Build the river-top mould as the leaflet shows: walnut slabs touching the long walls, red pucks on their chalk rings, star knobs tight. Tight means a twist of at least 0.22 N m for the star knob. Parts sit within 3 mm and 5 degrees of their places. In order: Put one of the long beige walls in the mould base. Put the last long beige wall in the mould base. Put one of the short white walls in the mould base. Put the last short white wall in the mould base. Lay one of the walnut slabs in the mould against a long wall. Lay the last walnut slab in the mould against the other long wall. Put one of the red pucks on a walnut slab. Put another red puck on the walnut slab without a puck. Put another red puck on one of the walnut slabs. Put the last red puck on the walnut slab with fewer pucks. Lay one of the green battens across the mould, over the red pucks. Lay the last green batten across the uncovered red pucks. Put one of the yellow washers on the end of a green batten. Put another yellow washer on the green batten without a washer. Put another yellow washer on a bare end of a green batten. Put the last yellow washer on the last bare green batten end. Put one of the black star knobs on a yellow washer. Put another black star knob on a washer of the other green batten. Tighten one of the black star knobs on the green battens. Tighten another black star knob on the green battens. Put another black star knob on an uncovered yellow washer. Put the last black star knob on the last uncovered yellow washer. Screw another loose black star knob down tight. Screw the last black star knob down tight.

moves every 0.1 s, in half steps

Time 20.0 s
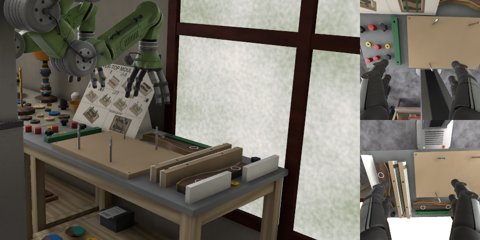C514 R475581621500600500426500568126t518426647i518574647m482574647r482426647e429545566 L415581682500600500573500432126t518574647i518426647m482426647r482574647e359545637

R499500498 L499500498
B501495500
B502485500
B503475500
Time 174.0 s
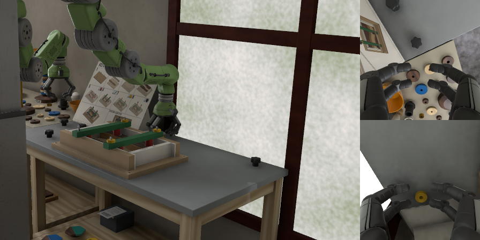C514 R487640716497600505415500447036t518474630i518526631m482526630r482474631e452558647 L369615765500600499406500466033t518525630i518476631m482477630r482524631e357573692

hold
hold
hold
R498508496
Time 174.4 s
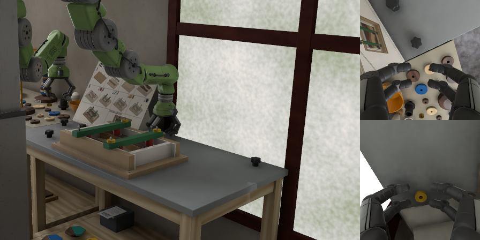C514 R487640716497600505415500447036t518474630i518526631m482526630r482474631e452558647 L369615765500600499406500466033t518525630i518476631m482477630r482524631e357573692

R497516497
R497520497
R498516496t500503500i500497500m500498500r500503500
R498510496500500500500t500509500i500492500m500492500r500509500
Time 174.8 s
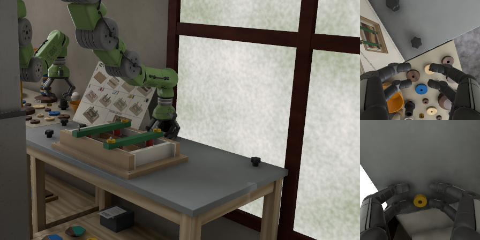C514 R486644716497600505415500447033t518476630i518525630m482524630r482476631e452558648 L369615765500600499406500466033t518525630i518476631m482477630r482524631e357573692

R499504498t500503500i500497500m500498500r500502500
Rt500501499i500497499m500497499r500503498
Rt500502498i500494497m500494497r500506496
R501502497t500504498i500493497m500492496r500508496
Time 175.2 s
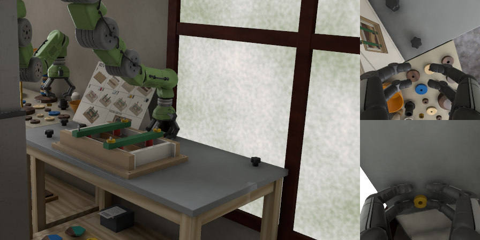C514 R486644716497600504415500447021t518481629i518518628m482520629r482481629e452558648 L369615765500600499406500466033t518525630i518476631m482477630r482524631e357573692

Rm500494498r500506498
Rt500503499i500496499m500493498r500506498
Rt500502500i500498500
hold
Rm500494498
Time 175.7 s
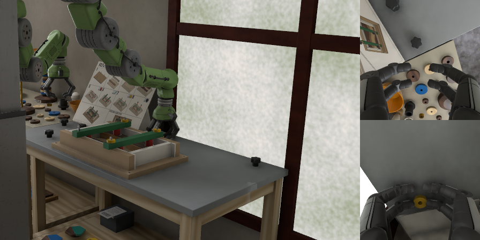C514 R487644716497600505415500447013t518485628i518513627m482519629r482481629e452558648 L369615765500600499406500466033t518525630i518476631m482477630r482524631e357573692

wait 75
R500500496t500498501i500502501m500496499r500505499
Rt500494501i500507502m500501500r500499500
Rt500491502i500511503m500506501r500494501
Rt500491503i500510502m500507501r500493501
Rt500492503i500508502m500506501r500494501
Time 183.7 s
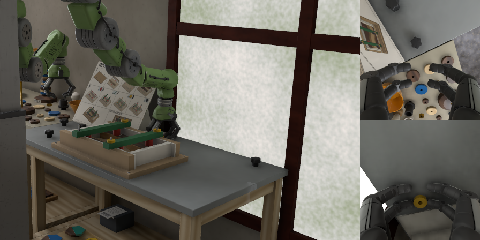C514 R487644716497600505415500447028t518478629i518522629m482523630r482477630e452558648 L368615765500600499406500466033t518525630i518476631m482477630r482524631e357573692

Rt500493503i500506502m500503501r500497501
Ri500505502
Rt501504501i500500501m500497500r500503500
Rt500506501i500492501m500491500r500508500
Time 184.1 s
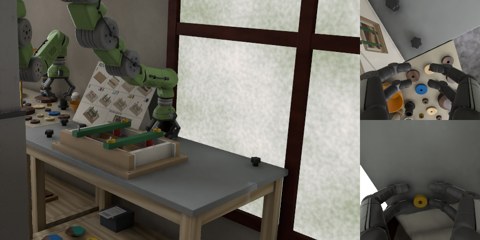C514 R487644716498600505415500447035t518475631i518526630m482526631r482474631e452557648 L368615765500600499406500466033t518525630i518476631m482477630r482524631e357573692

R498506496i500490501m500489500r500511500
Rt500503500i500496501m500495500r500505500
Ri500496501m500500499r500499500
Rt500501500r500499499
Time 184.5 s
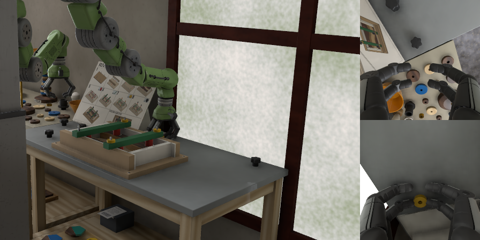C514 R487644716498600505415500447021t518481630i518518630m482520631r482480631e452557649 L368615765500600499406500466033t518525630i518476631m482477630r482524631e357573692

Rt500502501i500497501
Rt500504501
Rt500499500i500500501r500501499
Rt500500499i500497498m500496498r500505498
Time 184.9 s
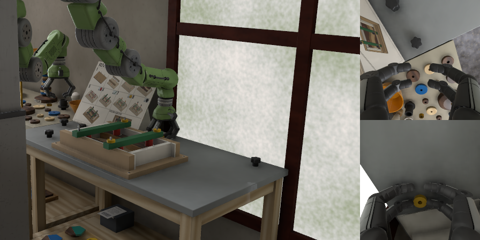C514 R487644716498600504415500447016t518483630i518515630m482520630r482479630e453557649 L368615765500600499406500466033t518525630i518476631m482477630r482524631e357573692

Rt500502498i500494497m500492497r500508497
R500500496t500503499i500494498m500491497r500508497
R498494496m500492497
R498488496
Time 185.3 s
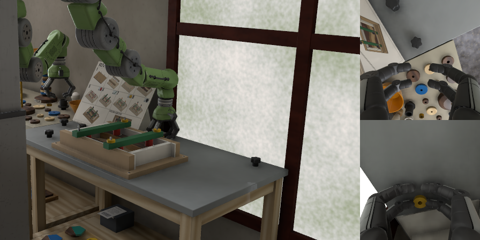C514 R487644716497600504415500447008t518485628i518509627m482518630r482481630e452558648 L369615765500600499406500466033t518525630i518476631m482477630r482524631e357573692

R499484498
hold
hold
hold
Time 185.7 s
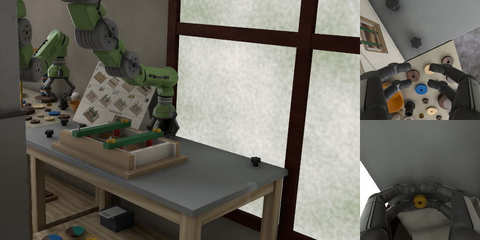C514 R487642716497600505415500447007t518485628i518509627m482518630r482481630e452558648 L368615765500600499406500466033t518525630i518476631m482477630r482524631e357573692

hold
R502482495
R503462492499500498500
R500440485497500499500
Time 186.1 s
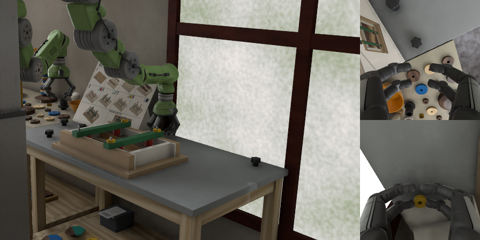C514 R487637715498600504415501447007t518485628i518509627m482518630r482481630e451559646 L369615765500600499406500466033t518525630i518476631m482477630r482524631e357573692

R495426478495498498500
R484416468
R469416457495496498500
R447428442495494498500
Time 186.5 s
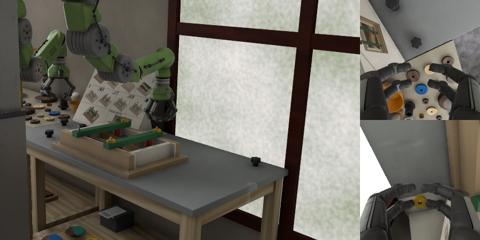C514 R483621708500600502417501445007t518485628i518509627m482518630r482481630e447561640 L369615765500600499406500466033t518525630i518476631m482477630r482524631e357573692

R430442432496492500500
R413466422496490500500
R403484419498490501500
R397496415498490501500
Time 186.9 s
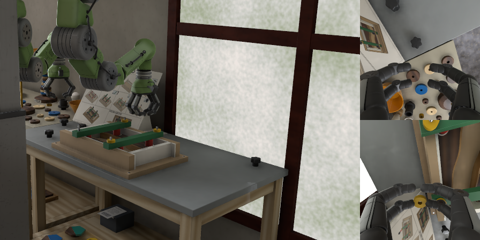C514 R465614693501600501420501440007t518485628i518509627m482518630r482481630e436565624 L368615765500600499406500466033t518525630i518476631m482477630r482524631e357573692

R398500417498490501500
R397502415496488502500
R398502417497488503500
R398502417499490503500
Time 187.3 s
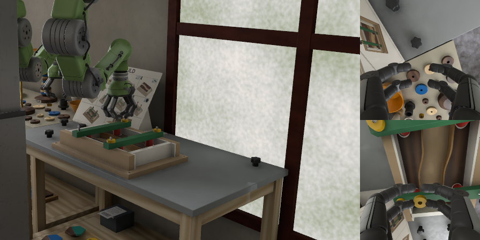C514 R444614676501600501425501434007t518485628i518509627m482518630r482481630e427568605 L369615765500600499406500466033t518525630i518476631m482477630r482524631e357573692

R398502417499490503500
R400502418498490501500
R407502424498490501500
R423502435499492503500
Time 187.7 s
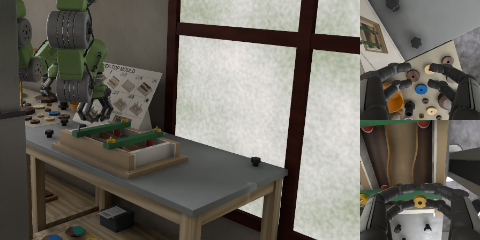C514 R425614661501600501430501429007t518485628i518509627m482518630r482481630e425568587 L369615765500600499406500466033t518525630i518476631m482477630r482524631e357573692

R436502447499494503500
R453502461499496503500
R467502473499496503500
R482502484
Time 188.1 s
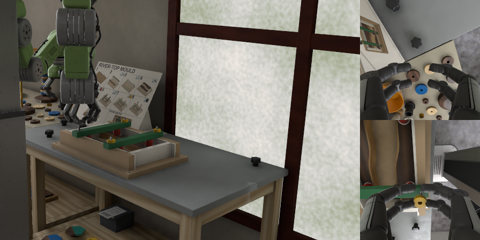C514 R416615654500600500432500427007t518485628i518509627m482518630r482481630e429567580 L369615765500600499406500466033t518525630i518476631m482477630r482524631e357573692

hold
hold
hold
R500502500 L504512490500496500500
R501508502 L511528480500490500500
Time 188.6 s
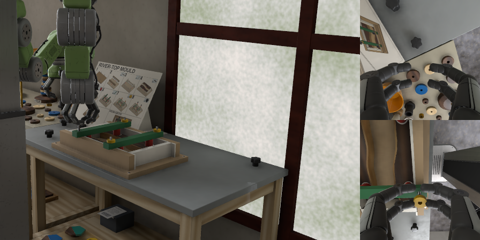C514 R416615654500600500432500427007t518485628i518509627m482518630r482481630e429567579 L369616764500600499406500465033t518525630i518476631m482477630r482524631e357573691

R500512500 L519548468500482500500
R499514498 L525558461503478501500
R499516498 L525564457503478501500
R501516497 L522560460502480499500
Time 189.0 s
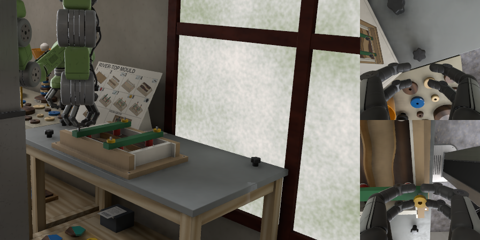C514 R416618654500600500432500427007t518485628i518509627m482518630r482481630e429568579 L373627757500600500412500453033t518525630i518476631m482477630r482524631e357577683

R501516497 L517548469502484499500
R499514498 L512532477502488499500
R500514500 L507516486
R499514498m500493497 L502504495500498500500
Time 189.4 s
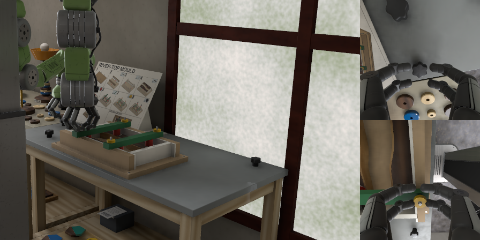C514 R416621654500600500432500427007t518485628i518509627m482518630r482481630e429569579 L376635753500600501416500445033t518525630i518476631m482477630r482524631e356578678

R499508498500498500500t500497500i500504501m500496498r500504498
Rt500492502i500512503m500503500r500498500
Rt500489503i500516503m500507501r500494501
R499498498499502498500i500513502m500507501r500493501
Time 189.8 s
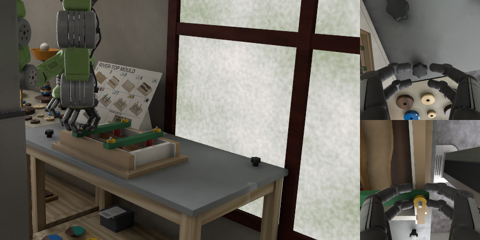C514 R416622654500600500433500426024t518478630i518518629m482521630r482479630e429569579 L376635753500600500416500445033t518525630i518476631m482477630r482524631e356578678

R504484498
R510468498500502500500t500501500i500501501m500501501r500499501
R529462497500504500500m500499500r500501500
R550468496500510500500r500502500
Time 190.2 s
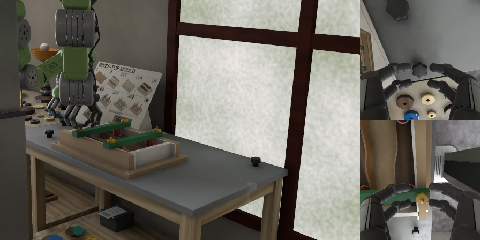C514 R419617654500600500431500428033t518475631i518524631m482525631r482475631e428568579 L376635753500600500416500445033t518525630i518476631m482477630r482524631e356578678

R579482493500514500500
R603492491500518500500
R619498489499522498500
R627500488501524497500 L499500498
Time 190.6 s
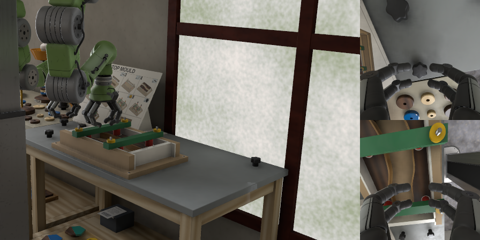C514 R438615653499600500423499437032t518476631i518524631m482524631r482476631e420566579 L376635753500600501416500445033t518525630i518476631m482477630r482524631e356578678

R630500484501524497500
R632500484499524498500
R632500479498524496500
R631498477498526496500
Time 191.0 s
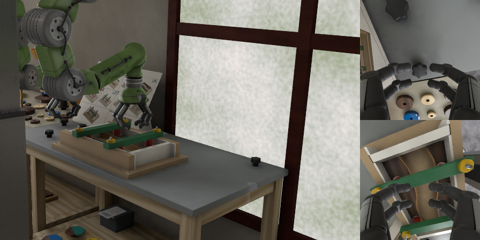C514 R465615649499600500413499451032t518476631i518524631m482524631r482476631e418567590 L376635753500600501416500445033t518525630i518476631m482477630r482524631e356578678

R630498474498526496500
R632498473499526498500
R630500469499526498500
R629498467500526496500
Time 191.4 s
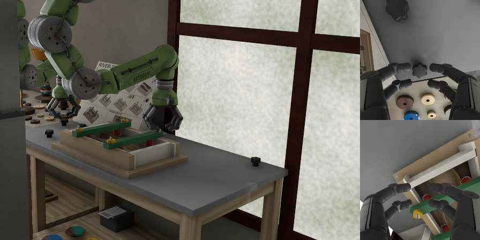C514 R491615644499600500405499468032t518476631i518524631m482524631r482476631e429567602 L376635753500600500416500445033t518525630i518476631m482477630r482524631e356578678

R628498464498526496500
R627498462498528496500
R624498461499528498500
R626498458501528497500
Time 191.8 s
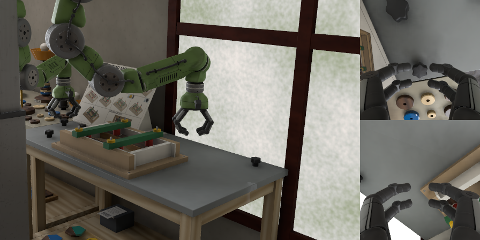C514 R517615636499600500401499486032t518476631i518524631m482524631r482476631e447565608 L376635753500600501416500445033t518525630i518476631m482477630r482524631e356578678

R625498456499528498500
R618498457498526496500
R604496458498524496500
R587496464501520497500
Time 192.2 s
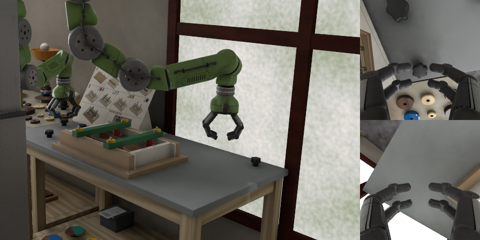C514 R541615627499600500400499505032t518476631i518524631m482524631r482476631e467560610 L377635753500600501416500445033t518525630i518476631m482477630r482524631e356578678

R563496474501516497500
R542498482499510498500
R520498491498506496500
hold
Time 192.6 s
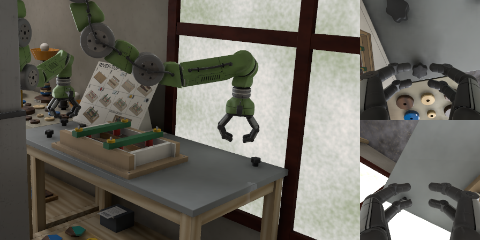C514 R551615623499600500401499513032t518476631i518524631m482524631r482476631e475556609 L377635753500600501416500445033t518525630i518476631m482477630r482524631e356578678

hold
hold
R498498501
hold
R498498501
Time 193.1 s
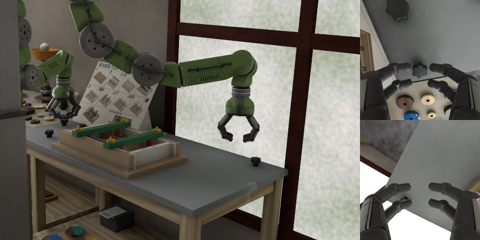C514 R551615623500600500401501513032t518476631i518524631m482524631r482476631e475556609 L376635753500600501416500445033t518525630i518476631m482477630r482524631e356578678

R496498502 L497500499
hold
hold
hold
L496506502
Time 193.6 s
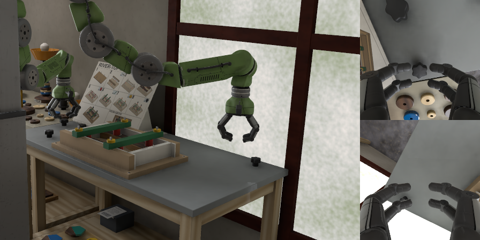C514 R551615623500600500401500513032t518476631i518524631m482524631r482476631e475556609 L376635753500600501416500445033t518525630i518476631m482477630r482524631e356578678

L495512504499498498500
L497518503
L496522502
L497520499
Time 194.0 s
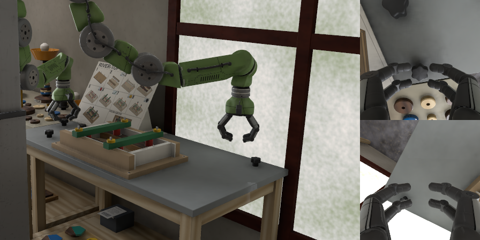C514 R551615624500600500401500513032t518476631i518524631m482524631r482476631e475556609 L376638753500600500417500444033t518525630i518476631m482477630r482524631e356578679

L497514499t500497500i500503500m500502500r500497500
L500508500t500491500i500508500m500508500r500491500
L500506500t500488500i500512500m500511500r500488500
Lt500490500i500511500m500511500r500493500
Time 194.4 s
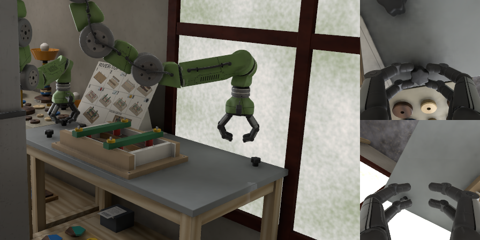C514 R551615623500600500401500513032t518476631i518524631m482524631r482476631e475556609 L376641753500600500417500444019t518517631i518482631m482483630r482517631e356578679

L497500499t500504500i500501499m500501500r500499499
Lt500501498i500506496m500505497r500494496
Lt500496495i500511492m500510493r500487492
Lt500493495i500511493m500511493r500486492
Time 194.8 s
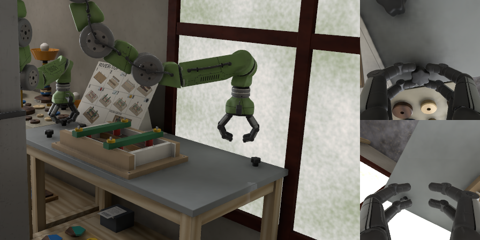C514 R551615623500600500401500513032t518476631i518524631m482524631r482476631e475556609 L376641753500600500417500444016t518517629i518485630m482485630r482516630e356578678

Lt500496498i500507496m500508496r500489495
L497494499
L497488499t500497499i500507497r500490495
L498482501
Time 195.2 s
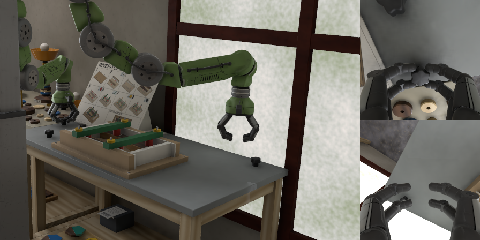C514 R551615623500600500401500513032t518476631i518524631m482524631r482476631e475556609 L376640753500600500417500444016t518517629i518485629m482485629r482515630e356578678

L500474500
L499466498i500507497
L497458499
L497458499
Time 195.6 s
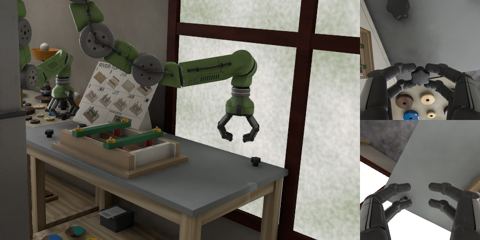C514 R551615624500600500401500513032t518476631i518524631m482524631r482476631e475556609 L376633753500600500417500444016t518517629i518485629m482485629r482515630e356578679

L498464501
L499478498
L500488500
hold
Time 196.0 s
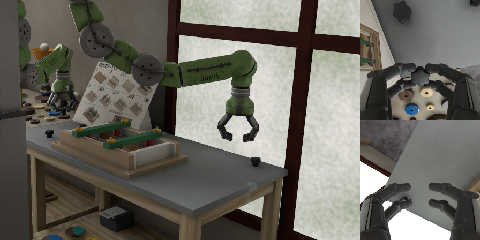C514 R551615623500600500401500513032t518476631i518524631m482524631r482476631e475556609 L376628753500600500417500444016t518517629i518485629m482485629r482515630e356578679

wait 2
L497500499
hold
L496500500
hold
